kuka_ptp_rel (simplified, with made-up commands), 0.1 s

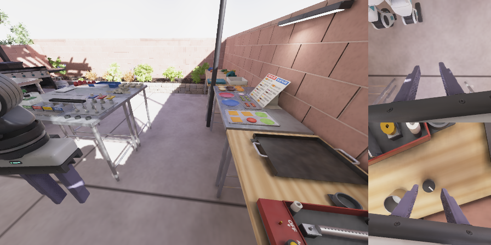R joints 76 90 -85 47 -84 84 -96, 270 -769 920, 0 1 -100, 79 -62 -1, 56. L joints 115 68 -93 128 -71 100 -118, 331 269 1064, 0 0 -100, 0 100 0, 47. Torso joints 386. Base. Camera 160 -3 1378, 85 -3 -52, -3 -100 0

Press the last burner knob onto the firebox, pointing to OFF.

R: PTP_REL {A1 -0.01, A2 -0.09, A3 -0.02, A4 -0.15, A5 0.02, A6 0.00, A7 -0.06}
L: PTP_REL {A1 -0.01, A2 -0.07, A3 -0.01, A4 -0.05, A5 -0.01, A6 -0.01, A7 0.02}
